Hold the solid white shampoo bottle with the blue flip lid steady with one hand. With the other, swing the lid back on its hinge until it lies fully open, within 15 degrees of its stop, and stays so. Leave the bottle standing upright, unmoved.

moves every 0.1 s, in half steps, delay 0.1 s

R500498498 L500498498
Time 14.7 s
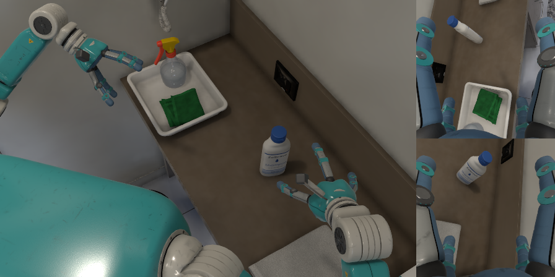C556 R548693351489560580599501513126t500427623i572500623m500572623r428500623e552705251 L443693421573559465462492408126t500573623i573500623m500427623r427500623e352707415

Le486486503
Le468464508
Le458446510
Le460444508
Le466442506
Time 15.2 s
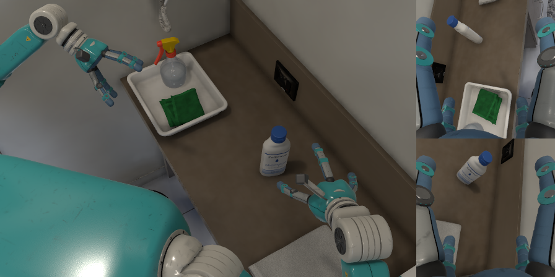C556 R548693351489560580599501513126t500427623i572500623m500572623r428500623e552705251 L443693421573559465463492408126t500573623i573500623m500427623r427500623e346700417

Le470442504
Le472440502
Le482448501
hold
hold
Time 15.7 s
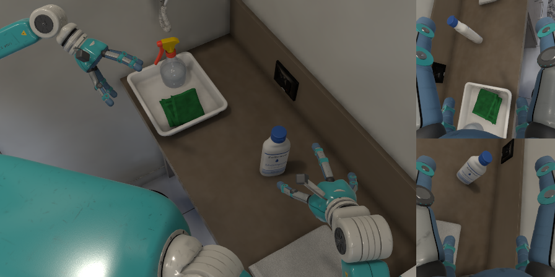C556 R548693351489560580599501513126t500427623i572500623m500572623r428500623e552705251 L443693421573559465463492408126t500573623i573500623m500427623r427500623e338684418

hold
R504500506501504510500 L506498500494496500500
R511506513499506520500 L514498497486492503500
R517510523498510532500 L522500497476486505500
R522514531498514542500 L530502494468482506500
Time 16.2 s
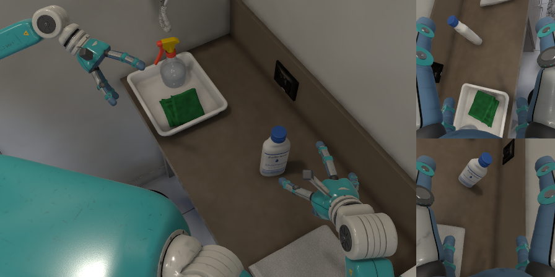C556 R550695354484558580598515508126t500427623i572500623m500572623r428500623e553705253 L446693420574557464468482407126t500573623i573500623m500427623r427500623e340684418

R524516539497518550500 L538504494460478506500
R522518541495522556500 L544504494456474508500e526502507
R518518543493522558500 L548504493455472510500e528500506
R514516543493522558500 L548504493453472511500e530500506
R510512544489522557500 L548504493452472509500
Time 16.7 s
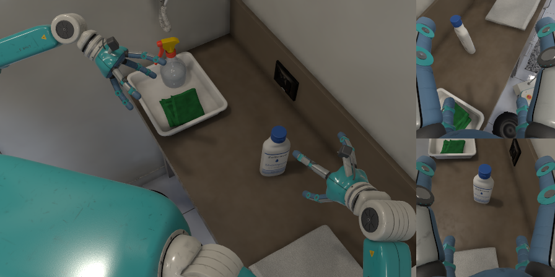C556 R555699365472551581581558491126t500427623i572500623m500572623r428500623e557705257 L457695419578549461490447416126t500573623i573500623m500427623r427500623e346685420

R508508542485518557500 L550506493455470510500
R506504540483516557500e524478531 L550506493455470510500
R504500538481514557500e524474533 L550504493455470510500
R500494536479510557500 L550504493454470508500
R500490534477508557500 L550504493454470508500
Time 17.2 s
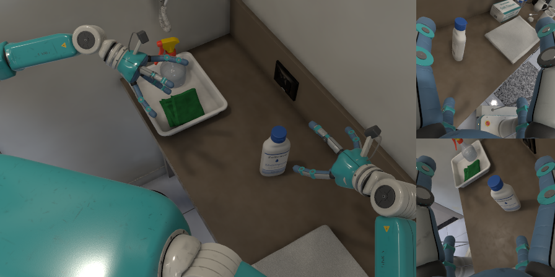C556 R556701377456544578531589467126t500427623i572500623m500572623r428500623e565699268 L472697417585539465519414452126t500573623i573500623m500427623r427500623e356684421

R500486532475506557500 L550504493454470506500
R500480530473504556500 L550504493454470504500
R499476526471504554500 L550504493452470503500
R499472524469502554500 L550502493452470501500
R501468520469500554500 L548502491454470497500
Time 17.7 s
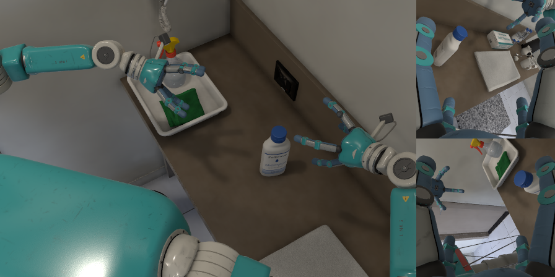C556 R556697385439536570487583446126t500427623i572500623m500572623r428500623e569694278 L485698416592530473530405496126t500573623i573500623m500427623r427500623e363683421

R501464518467500554500 L548502491454470495500
R503458514465502550500 L546502494454470493500
R505454510463502548500 L546498494455470488500
R508450506460504546500 L544496492455470486500
R512448503458506544500 L542498492457472486500
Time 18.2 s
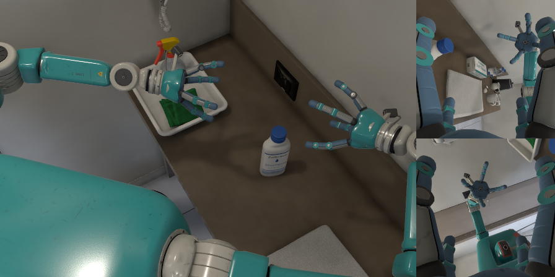C556 R557684389424524560451540422126t500427623i572500623m500572623r428500623e573685290 L499699415599513492515414548126t500573623i573500623m500427623r427500623e375679420

R516450499460506538500 L534498492463474488500
R518454497466508532500 L528498494469478490500
R514464497473508523500 L520496495479484491500
R508476498483504517500 L514496495486488493500
R504486500492502508500
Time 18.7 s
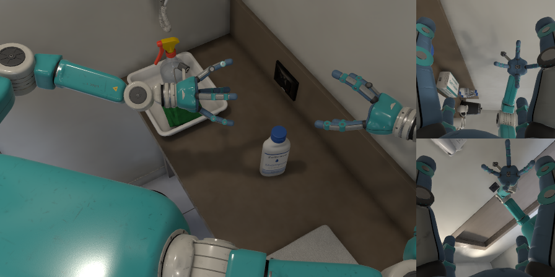C556 R560675389421520558441503419126t500427623i572500623m500572623r428500623e573678292 L506699414600504508498428569126t500573623i573500623m500427623r427500623e382680419

L502496498498498500500
hold
hold
hold
hold
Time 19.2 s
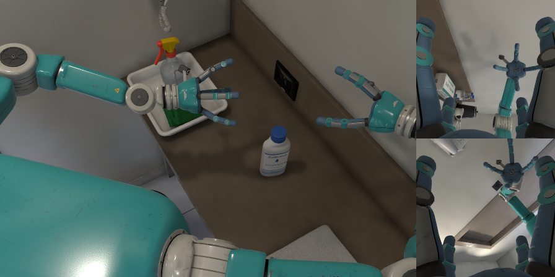C556 R561674389421519558440500420126t500427623i572500623m500572623r428500623e574677293 L507698414599504509496429571126t500573623i573500623m500427623r427500623e384679418

hold
R498496496 L498496498
hold
L500496498
L500496498
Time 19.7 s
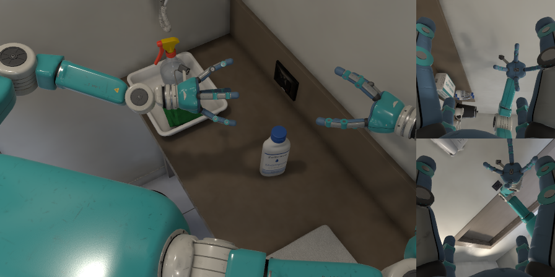C556 R560674389421519558441500420126t500427623i572500623m500572623r428500623e574677293 L507698414599504509496429571126t500573623i573500623m500427623r427500623e384679418

hold
R500500498 L500500498
R500506498e500506500 L500506498e498524500
R500516498e500518500 L500516498e496540502
R500526500e500530502 L500526498e496544502
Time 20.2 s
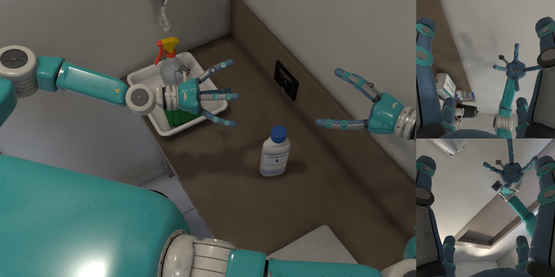C556 R561676389421519558441500420126t500427623i572500623m500572623r428500623e573679292 L507700414599504509496429571126t500573623i573500623m500427623r427500623e383684419

R500534500e500540502 L500534500e498548502
R500542498500500500500e500544500 L500540498e498554502
R498552498e500550500 L498552498e498564502
R500548500e500548500 L500548498e498558502
R500540498e500542500 L500542500e500550502
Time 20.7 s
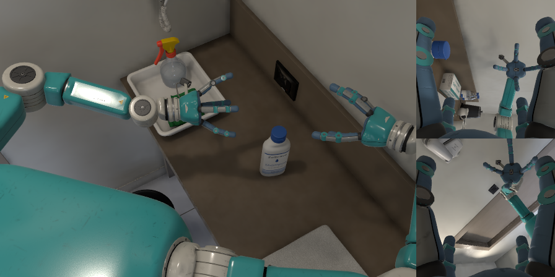C556 R561689389421519558441500420126t500427623i572500623m500572623r428500623e574691293 L507713414599504509496429571126t500573623i573500623m500427623r427500623e383698419

R500534498e500536500 L500534500e500542504
R500536498e500538500 L498534498e500544504
R500534500e500540500 L498534498e500542504
R500534498e500538500 L500534500e500540504
R498534498498500500500e500538500 L500534498e500540504
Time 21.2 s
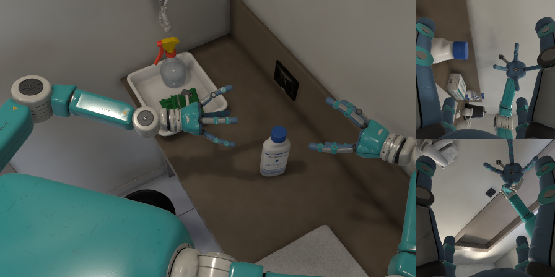C556 R561699389421519558440500420126t500427623i572500623m500572623r428500623e574702293 L507724414600504509496429571126t500573623i573500623m500427623r427500623e383710420

R498534498e500538500 L500534498e500542504
R500534498e500538500 L500534498e500542504
R500534498e500538500 L500536498e500542506
R500538500e500540500 L500536500e500544506
R500538500e500542502 L498536500498500500500e500544506
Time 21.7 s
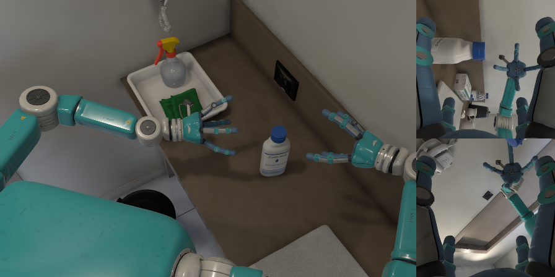C556 R561710389421520558440499420126t500427623i572500623m500572623r428500623e574712293 L507734414600504509496429571126t500573623i573500623m500427623r427500623e383722422

R500536498e500542500 L498536498e500542506
R498534498e500542500 L500534498e500542506
R500534498e500542500 L500536498e502542506
R500536498e500542500 L500536500e500542506
R500536498e500542500 L500534500e500542506
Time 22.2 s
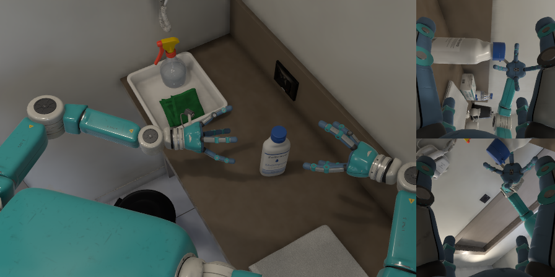C556 R561719389421520558440499420126t500427623i572500623m500572623r428500623e574721293 L507744414600504509496430571126t500573623i573500623m500427623r427500623e383731423

R498532498e500542502 L500530498e500540508
R498536498e502548502 L498536498e500546508
R500538498e502552502 L500538498e500548508
R500534498e502552502 L500534498e502544508
R500526498e502548502 L500528496502500500500e503538510
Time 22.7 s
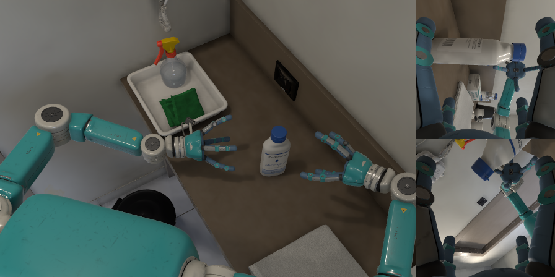C556 R561731389421520558440499420126t500427623i572500623m500572623r428500623e574737293 L507755414600504509496430571126t500573623i573500623m500427623r427500623e383745425

R498518498502500500500e502540504 L498518498e501530510
R498508498e500526500 L500508498
R498500496e500512500 L500498498
Re500504500
hold
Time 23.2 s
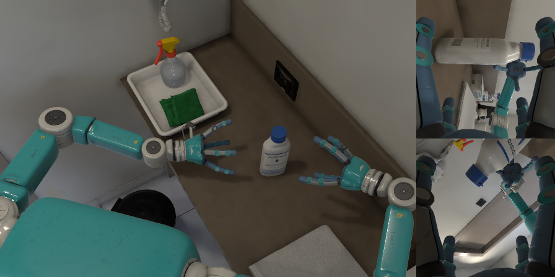C556 R561733389421519559440500420126t500427623i572500623m500572623r428500623e575742293 L507758414600504509496429571126t500573623i573500623m500427623r427500623e384748427

hold
hold
R500498498 L512500491500498500500t500496500i496500500m500504500r504500500
L525502483500496498500t500493502i489500503m500511503r511500503
L541502476502494498500t500497500i497500500m500503500r503500500
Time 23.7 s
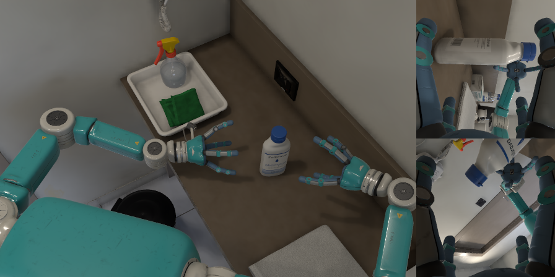C556 R560733389421519559440500420126t500427623i572500623m500572623r428500623e575743293 L509758413599504510495430571126t500570623i570500624m500430624r430500624e385749426

L553504471502494500500t500492499i492500499m500508499r508500499
L563504475500494500500t500491499i492500499m500508499r508500499
L567502484t500491499i491500499m500509499r509500499
L566502496500498500500t500493500i497500500m500503500r503500500
L564502505t500495500i496500500m500504500r504500500
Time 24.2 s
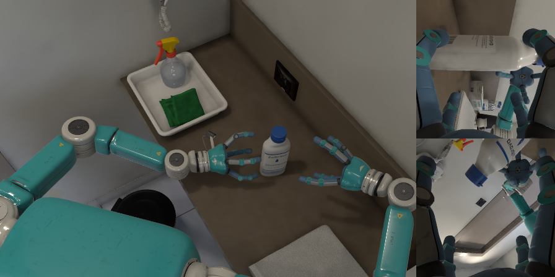C556 R561733389421519559440500420126t500427623i572500623m500572623r428500623e575743293 L526760408599503515492429570101t500557623i557500623m500443623r443500623e404751418

L554500505t500499501i490500500m500510500r510500500
L544498506t500491501i477500499m500523499r523500499
L536498506t500497500i496500500m500504500r504500500
L528500502t500492500i495500500m500505500r505500500
L516498501t500494499i491500500m500509500r509500500
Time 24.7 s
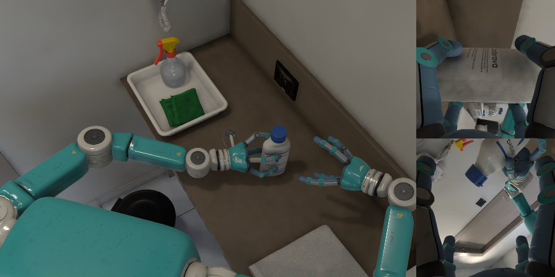C556 R561734389421519559440500420126t500427623i572500623m500572623r428500623e575743293 L538760410599503515492429570081t500550624i545500624m500455624r455500624e414752411

Lt500492499
Lt500491499i488500499m500512499r512500499
L498498498t500488500i500500499m500500499r500500499
Lt500488500
Rt500507503i494500503m500494503r506500503 Lt500495499i487500497m500513497r512500497
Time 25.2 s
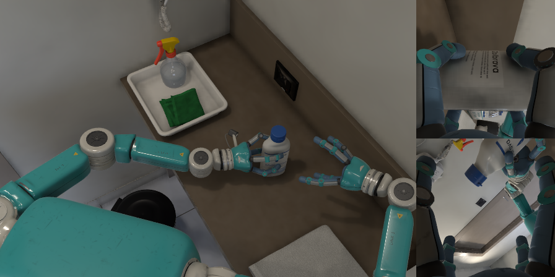C556 R561733389421519559440500420126t500427623i572500623m500572623r428500623e575743293 L539760410599503515492429570063t500538623i539500623m500462623r463500623e414752410

Rt500535509i481500507m500481507r519500507 Lt500490497i475500493m500527492r527500492
Rt500562505i462500508m500462508r538500508 Lt500481493i466499487m500536485r537499485
Rt500578488i454500505m500454505r546500505 Li467499487m500534486r534499486
Rt500565477i466500502m500466502r534500502 Li468499487m500533486r533499486
Li468499487r533499486
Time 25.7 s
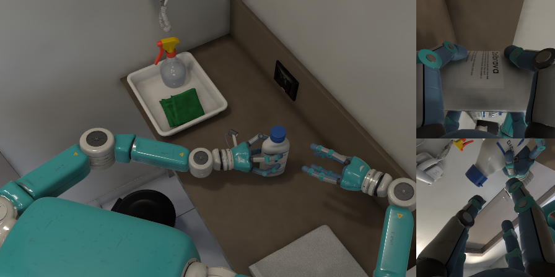C556 R561733389421519559440500420021t500500625i534500632m500534632r466500632e575743293 L539760410599503515492429570058t500536623i536500623m500465623r465500623e414752410

Rt500515489 Li468499487r533499486
Rt500502498i494500497m500491497r506500497 Li468499487r533499486
Rt500496503i492500489m500488488r508500489 Li468498487r533498486
Rt500489506i494500474m500487472r506500474 Li468498487r533498486
Rt500481510i502500466m500497465r498500466 Li468498487r533498486
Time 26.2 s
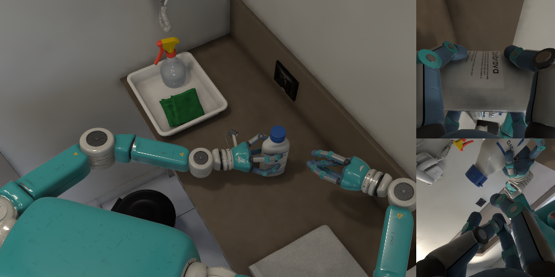C556 R561734389421519559440500420000t500519614i512500620m500522624r488500620e575743293 L539760410599503515492429570058t500536623i536500623m500465623r465500623e414752410

Rt500482509i506500472m500497467r496500472 Li468498487r533498486
Rt500485507i506500487m500494478r494500486 Li468498487r533498486
Ri505500497m500503494r495500497 Li468498487r533498486
Ri503500497m500502497r496500498 Li468498487r533498486
Rm500501497r498500497 Li468497487m499533486r533497486
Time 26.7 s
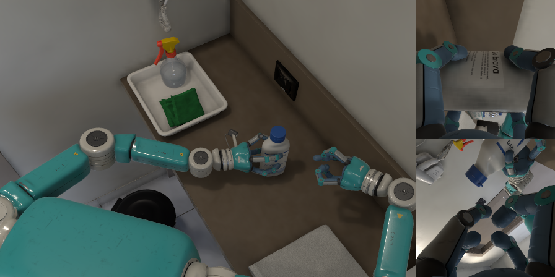C556 R561734389421519559440500420006t500500623i519500593m500519593r481500593e575743293 L539760410599503515492429570058t500536623i536500623m500465623r465500623e414752410

Li468497487m499533486r533497486
R498498500i500500499 Lt500476490i461497481m499540480r540497480
R488500507 Li461497481r540497480
R477502513 Li461497481m499539480r539497479
R465506522 Li462497482m499538481r538497481
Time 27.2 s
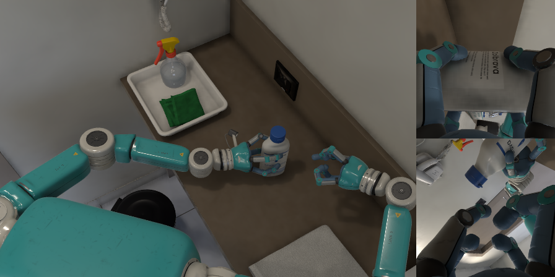C556 R558734390421519558440500420006t500500623i520500591m500519591r481500591e575743294 L539760410599503515492429570057t500536622i536500623m500465623r466500623e414752410

R456510530 Li462497482m499538481r538497481
R450510535 Li462497482m499538481r538497481
R448510535 Li462496482m499538481r538496481
R454508533 Li462496482m499538481r538496481
R464504530 Li462496482m499538481r538496481
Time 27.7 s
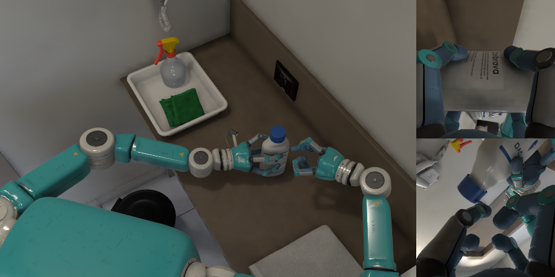C556 R545737399421519558441500420006t500500623i520500591m500519591r481500591e575742298 L539760410599503515492429570057t500536622i536500623m500465623r466500623e414752410

R475500525 Li462496482m499538481r538496481
R485498521 Li462496482m499538481r538496481
R493488512 Li462496482m499538481r538496481
R498480504 Li462496482m499538481r539496480
R498474500t500499501 Li462496482m499538481r539496480
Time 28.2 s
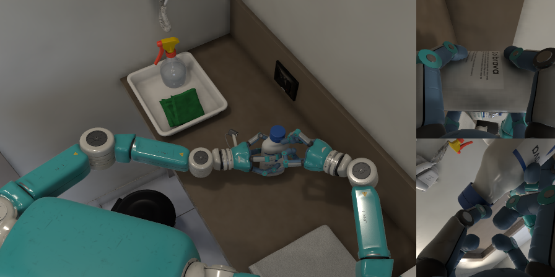C556 R542736404421519558440500420005t500501622i520500591m500519591r481500591e576740303 L539760410599503515492430570057t500536622i536500623m500465623r466500623e414752410

R498472500 Li462496482m499538481r539496480
R498470500 Li462496482m499538481r539496480
R500478500 Lt500477491i462496482m499539480r538496481
R500488500 Li462496482m499539481r538496481
Li462495482m499538481r538496481
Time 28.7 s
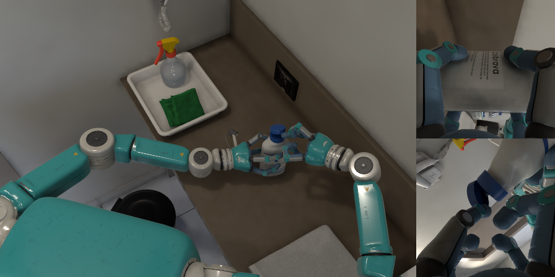C556 R541731405421519558440500420006t500500623i520500591m500519591r481500591e576738304 L539760410599503515492429570057t500536622i536500623m500465623r466500623e414752410

Li462495482m499538481r538495481
Li462495482m499538481r538495481
R498496500 Li462495482m499538481r538495481
R490498507500500498500 Li462495482m499538481r538495481
R485498513498500496500 Li462495482m499538481r538495481
R487490517493500490500 Lt500477492i462495482m499538481r538495481
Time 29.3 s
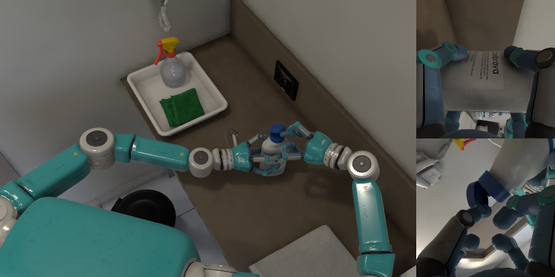C556 R540731406421521558440500420006t500500623i520500591m500519591r481500591e576737305 L539760410599503515492429570057t500536622i536500623m500465623r466500623e414752410

R493480518487500485500 Li462495482m499538481r538495481
R495474522483500477500 Li462495482m499538481r538495481
R495474526481500473500 Li462495482m499538481r538495481
R494478530481500473500 Li462495482m499538481r538495481
R492486532483500475500 Li462495482m499538481r538495481
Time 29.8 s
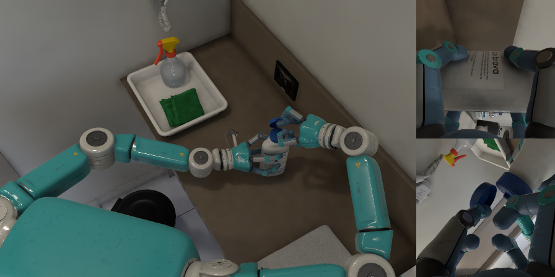C556 R538727412427542554441500419006t500500623i520500591m500519591r481500591e576731314 L539760410599503515492429570057t500536622i536500623m500465623r466500623e414752410

R492494532487500481500 Li462495482m499538481r538495481
R494502532491500488500 Lt500478492i462495482m499538481r538495481
R494512528496500494500 Li462494482m499538481r538495481
R495516522 Li462494482m499538481r538495481
R497508512 Li462494482m499538481r538494481
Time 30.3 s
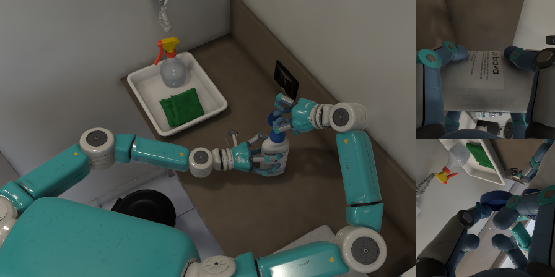C556 R537729421433556549441499419006t500500623i519500591m500519591r481500591e574730329 L539760410599503515492429570057t500536622i536500623m500465623r466500623e414752410

Li462494482m499538481r539495480
Li462494482m499538481r539494479
Rt500497502 Li462494482m499538481r539494480
R500498498t500496502 Li462494482m499538481r539494480
R506488494t500496503 Li462494482m499538481r539494480
R513474487t500495503 Lt500483495i470495489m499530488r531495487
R523462477 Lt500494499i489498498m500511498r512498498
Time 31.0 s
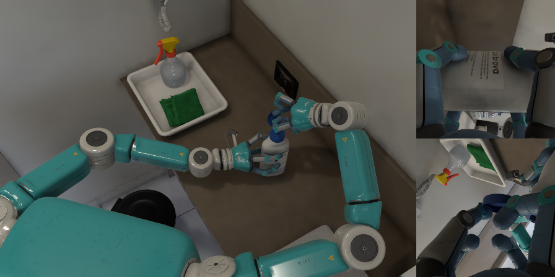C556 R538728422433556549441500420007t500499624i519500591m500519591r481500591e574730331 L539760410599503515492429570057t500536622i536500623m500465623r466500623e414752410

R532458462502500502500t500501499 Lt500501500i501500500m500499500r499500500
R541470442 Lt500502500i502500500m500498500r499500500
R548486423504500504500 Lt500503500i502500500m500498500r498500500
R551494413504500506500 Lt500504500i503500500m500497500r497500500
R553496411504500504500 L496496498t500505500i504500500m500494500r494500500
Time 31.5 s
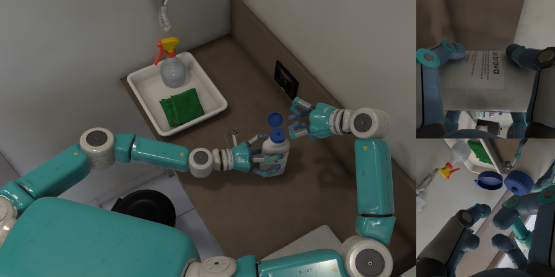C556 R547722410432554550440500420007t500499623i519500591m500519591r481500591e575726319 L539761410599503515492429570064t500539623i539500623m500462623r463500623e414752410

R546496421502500504500 L482494497t500512500i514500499m500485499r484500499
R536496434502498504500 L464492494t500504501i506500500m500494500r493500500
R527496452 L446490493t500509500i510500500m500491500r490500500
R518494467502500502500 L429486492t500504500i504500500m500496500r497500500
R509496481 L418484496t500512500i511500500m500489500r489500500
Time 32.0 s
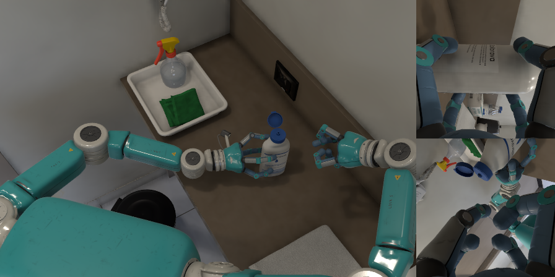C556 R558721391430550551441500420007t500500623i519500591m500519591r481500591e568709298 L532759409599503515492429570084t500549623i549500623m500452623r451500623e408751415

L410482503t500518500i517500500m500482500r483500500
L412480509t500519500i520500500m500480500r480500500
L422480510t500512500
L440484507t500505500
L458490506i501500500
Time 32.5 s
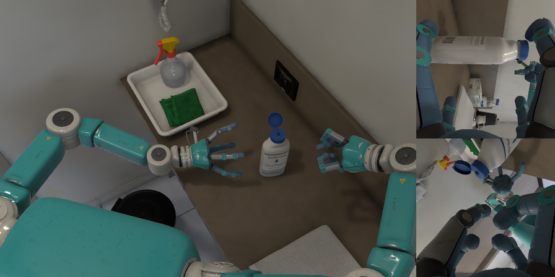C556 R560721389430549552441500420007t500500623i519500591m500519591r481500591e566706296 L509755410599503515492429570126t500572623i572500623m500428623r429500623e388747426

L480494503
Lt500499500
L500496498
hold
hold
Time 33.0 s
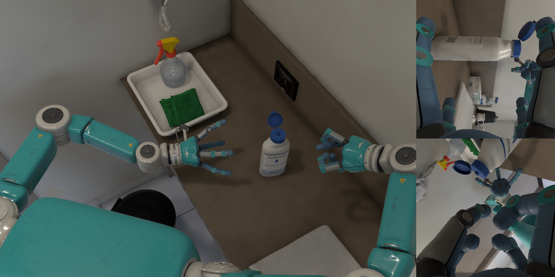C556 R560721389430550552441500420007t500500623i519500591m500519591r481500591e566706296 L503754411599503515492429570126t500572623i573500623m500427623r427500623e382747427

hold
hold
hold
hold
hold
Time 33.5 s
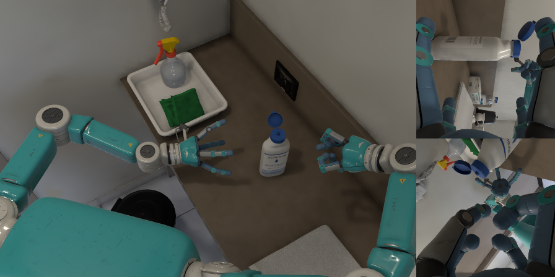C556 R560721389430550552441500420007t500500623i519500591m500519591r481500591e566706296 L503754411599503515492429570126t500572623i573500623m500427623r427500623e382747427

done
